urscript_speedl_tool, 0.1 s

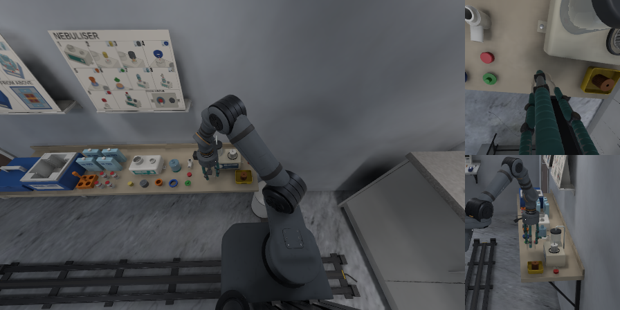R -120 766 459, 0 100 0, 61 0 79, 53. Camera 840, 0 79 61, 100 0 0

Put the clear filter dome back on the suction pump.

speedl(in_tool([-0.005, 0.108, -0.194, -0.01, 0.03, -0.02]), a=5)
rq_move(159)
